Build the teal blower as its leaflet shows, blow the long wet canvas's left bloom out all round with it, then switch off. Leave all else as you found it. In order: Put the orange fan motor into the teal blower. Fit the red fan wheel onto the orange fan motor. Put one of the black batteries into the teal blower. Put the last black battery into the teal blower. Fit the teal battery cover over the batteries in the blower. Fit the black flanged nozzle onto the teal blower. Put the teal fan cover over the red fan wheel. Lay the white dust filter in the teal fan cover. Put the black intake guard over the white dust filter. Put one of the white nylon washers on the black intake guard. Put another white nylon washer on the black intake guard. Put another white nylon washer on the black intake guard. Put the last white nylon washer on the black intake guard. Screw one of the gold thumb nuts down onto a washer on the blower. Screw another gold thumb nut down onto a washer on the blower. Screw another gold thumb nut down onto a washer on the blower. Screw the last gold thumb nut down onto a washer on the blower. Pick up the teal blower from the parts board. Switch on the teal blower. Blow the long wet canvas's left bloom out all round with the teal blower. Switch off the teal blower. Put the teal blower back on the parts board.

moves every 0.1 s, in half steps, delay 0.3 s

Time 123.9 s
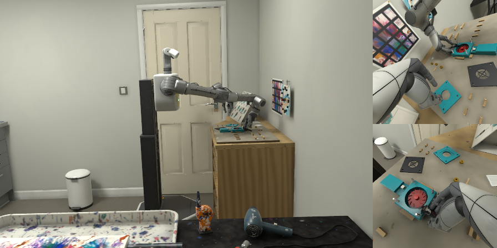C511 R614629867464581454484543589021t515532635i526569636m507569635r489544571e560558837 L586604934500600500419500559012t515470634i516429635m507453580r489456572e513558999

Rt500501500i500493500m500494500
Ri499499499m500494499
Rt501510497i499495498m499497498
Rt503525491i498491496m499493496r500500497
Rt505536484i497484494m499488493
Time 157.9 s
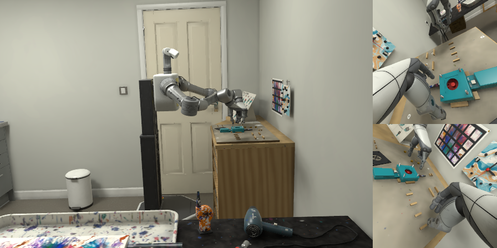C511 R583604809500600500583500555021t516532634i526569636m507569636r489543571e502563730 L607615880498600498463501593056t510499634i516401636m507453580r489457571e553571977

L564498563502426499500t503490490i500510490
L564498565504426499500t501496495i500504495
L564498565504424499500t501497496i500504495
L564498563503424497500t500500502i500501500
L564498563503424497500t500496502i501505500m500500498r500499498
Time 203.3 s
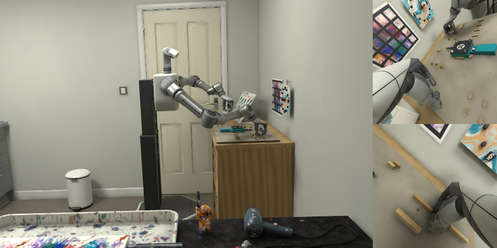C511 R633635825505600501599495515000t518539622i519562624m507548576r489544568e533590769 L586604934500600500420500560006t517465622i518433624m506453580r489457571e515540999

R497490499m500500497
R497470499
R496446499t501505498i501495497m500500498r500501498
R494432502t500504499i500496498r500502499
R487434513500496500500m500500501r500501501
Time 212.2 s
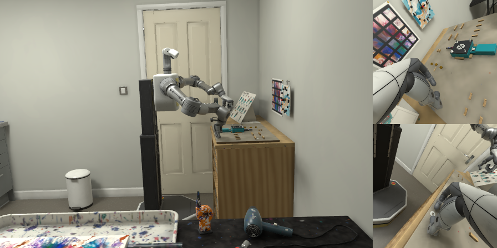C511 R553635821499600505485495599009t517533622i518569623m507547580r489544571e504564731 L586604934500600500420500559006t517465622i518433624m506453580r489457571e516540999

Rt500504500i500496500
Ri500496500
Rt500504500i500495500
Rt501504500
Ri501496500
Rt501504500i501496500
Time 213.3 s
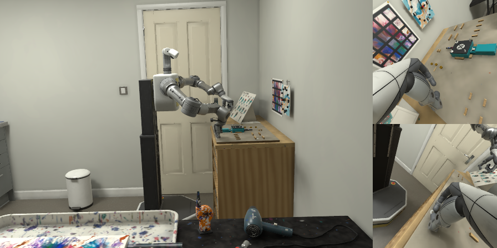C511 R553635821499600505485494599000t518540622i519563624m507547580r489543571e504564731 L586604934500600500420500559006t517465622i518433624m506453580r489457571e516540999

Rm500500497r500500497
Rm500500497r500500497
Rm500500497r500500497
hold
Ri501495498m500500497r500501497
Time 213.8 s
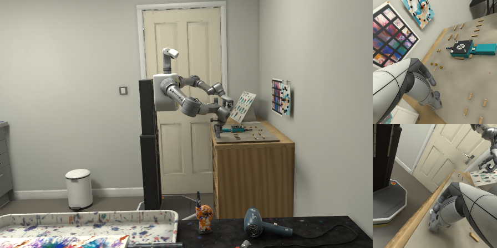C511 R553635821499600505485495599000t518540622i519563623m507547576r489544567e504564731 L586604934500600500420500560006t517465622i518433624m506453580r489457571e516540999

R497490499
R497470499
R500448500t500503499i501497499m500501499r500501499
R501434504m500501500r500501501
R506438511500504500500i500497499m500500501
R516448522500510500500m500500502r500500502
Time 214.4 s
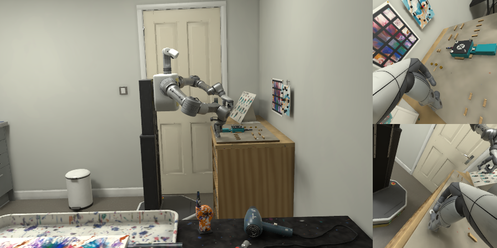C511 R553633821499600505485495599000t518540622i519563624m507547571r489545563e504563731 L586604933500600500420500559006t517465622i518433624m506453580r489457571e516540999

R534466539500520500500
R555482564500532500500
R568492581500540500500
R572498587502544499500
R575498591501546497500t500503499i501496498
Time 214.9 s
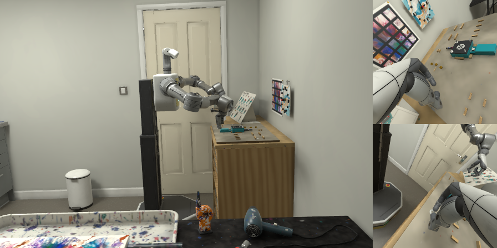C511 R557618826500600505493495600000t518540622i519563624m507548572r489545564e508558731 L586604934500600500420500559006t517465622i518433624m506453580r489457571e516540999

R575500591501544497500t500503499
R571498586501542496500t500504499i501495498m500500499r500500499
R564500575501538496500t500504499
R547508558501530497500t500504499m500500498r500500498
R526520531499516498500t500505499
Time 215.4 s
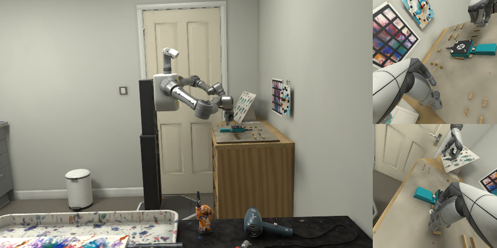C511 R577617849501600505532495595000t518540622i519562624m507548573r489545565e525573748 L586604934500600500420500560006t517465622i518433624m506453580r489457571e516540999

R508522510499506498500t500505498m500500498
R499514498t500504498
R497504497t500503499i501497499m500500501
Rt500503499m500500502r500500501
Rt500503499m500500503r500500502
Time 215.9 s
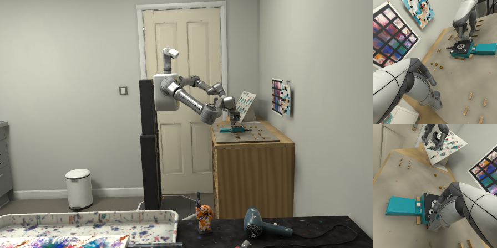C511 R589621862502600504552495585000t518540623i519562624m507548570r489545563e533583761 L586604934500600500420500560006t517465622i518433624m506453580r489457571e515540999

Rt500503499
hold
R501498496
R501498491501500497500
R502498493
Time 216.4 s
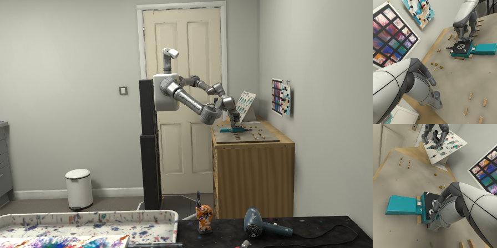C511 R589621862503600504552495585000t518540622i520562624m507548572r489545564e532583761 L586604934500600500420500559006t517465622i518433624m506453580r489457571e515540999

hold
hold
hold
R497504499
R497508499
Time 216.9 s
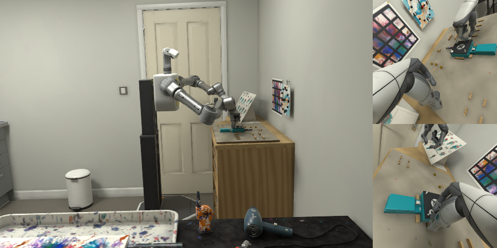C511 R589621861504600505552494585000t518540622i520562624m507548573r489545565e532583761 L586604934500600500420500559006t517465622i518433624m506453580r489457571e515540999

hold
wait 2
R497504499
R497508497501500502500
R499510496
R499508498
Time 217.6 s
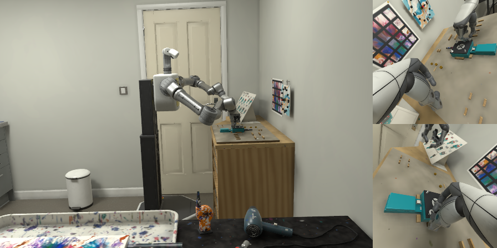C511 R589623861504600505552494585000t518540622i520562624m507548573r489545565e531584761 L586604934500600500420500559006t517465622i518433624m506453580r489457571e515540999

hold
hold
R497498499
hold
Rt500502499
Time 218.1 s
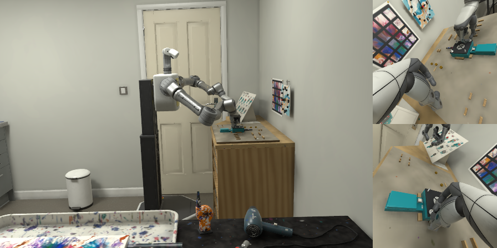C511 R589625861503600505552494585000t518540622i520562624m507548573r489545565e531585761 L586604934500600500420500560006t517465622i518433624m506453580r489457571e515540999

Rt500501500i500499500
Rt500499500i500501500
hold
Rt500498500i500502500
Rt499496500i499504500m500500503r500499503
Rt499495500m500499505r500499505
Rm500499506r500499505
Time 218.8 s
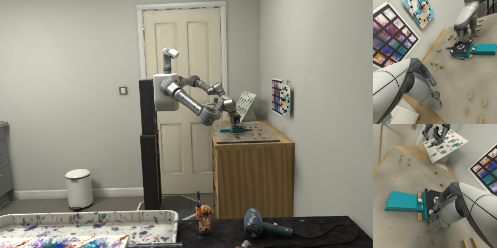C511 R589625861503600505552494585000t518539622i520563624m507548573r489545565e531585761 L586604934500600500420500560006t517465622i518433624m506453580r489457571e515540999

hold
Rr500499502
R497496499m500501501
R497486499
R497474499
R497472499
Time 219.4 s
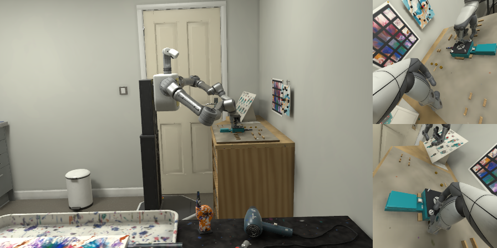C511 R589625861503600505552494585006t517535622i519567624m507546579r489544570e531585761 L586604934500600500420500559006t517465622i518433624m506453580r489457571e515540999

R497474499
hold
hold
hold
hold
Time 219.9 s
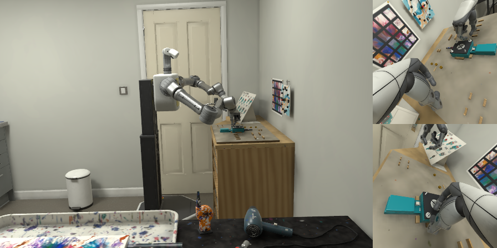C511 R589619861503600505552494585006t517535622i519567624m507547580r489543571e532582760 L586604934500600500420500560006t517465622i518433624m506453580r489457571e515540999

R502482493500498500500t500499500i500501500
R509470482500496500500t500498500i500502500
R524478454500488500500
R542492424500478500500
R554496405500472500500i499500499
R561498399500470500500
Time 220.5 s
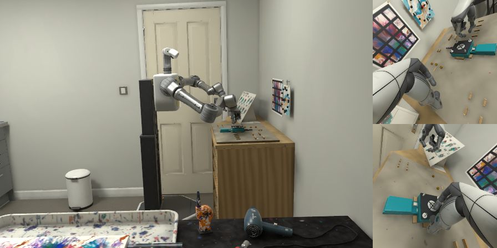C511 R590616859503600505550494586008t517534622i519568624m507547580r489543571e533579759 L586604934500600500420500560006t517465622i518433624m506453580r489457571e515540999

R562498397500468500500
R562498397500468500500
R562496397500468500500
R561496399498468501500
R558498404497470499500
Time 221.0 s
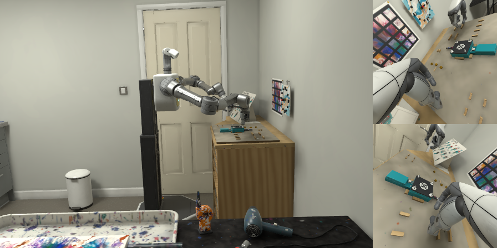C511 R605615835501600505527495596009t517533622i518569623m507547580r489543571e533565751 L586604934500600500420500559006t517465622i518433624m506453580r489457571e515540999

R551502415497472499500
R534518440498480501500
R518532466498490501500
R506542485496496499500
R499540496
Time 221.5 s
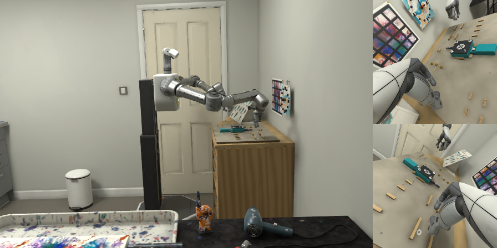C511 R622615808500600506499494600009t517533622i518569623m507547580r489543571e542560759 L586604934500600500420500559006t517465622i518433624m506453580r489457571e515540999

R496524499
R496508501
hold
hold
R493514498
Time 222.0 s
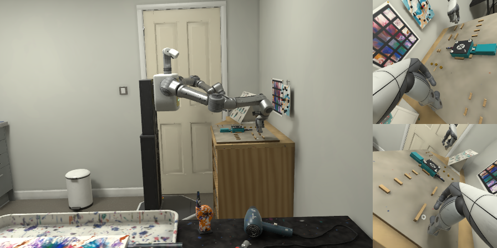C511 R625624804500600505494495600009t517533622i518569623m507547580r489543571e545564764 L586604934500600500420500560006t517465622i518433624m506453580r489457571e515540999

R489528499
R487530500
R490526501502500499500
R494522500
R496516501
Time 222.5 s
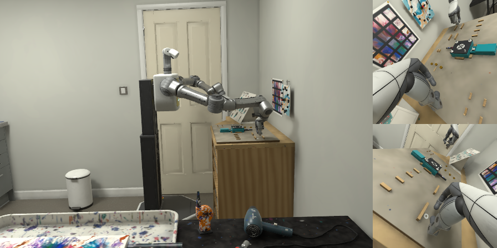C511 R624628804500600505494495600009t517533622i518569623m507547580r489543571e544565764 L586604934500600500420500559006t517465622i518433624m506453580r489457571e515540999

R496514501
R496514501
R496508501
hold
hold
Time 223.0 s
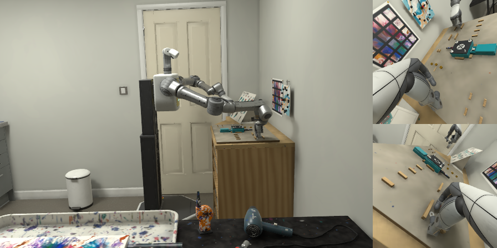C511 R623634804500600506494494600009t517533622i518569623m507547580r489543571e544569766 L586604934500600500420500559006t517465622i518433624m506453580r489457571e515540999

R497500499
hold
R497502499
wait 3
Rt500502501i500497501
R496500499t501504501i501496501
Ri501495500
Rt501505500i501494500
R497502499t501505500i500495500
